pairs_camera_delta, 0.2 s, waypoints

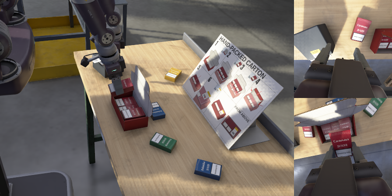R -110 -44 1172, 15 73 66, 29 61 -74, 54. L -148 -160 1425, -4 78 62, 15 62 -77, 76. Base. Camera 858, 7 -79 -61

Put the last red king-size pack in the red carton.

R: position x=-47 y=+22 z=+34 rotation rx=-3.6 ry=-8.5 rz=+6.5 grip=-3 | L: position x=+39 y=+35 z=-27 rotation rx=-1.1 ry=+0.6 rz=+3.2 | base forward=+0 left=+0 turn_left=+0.0
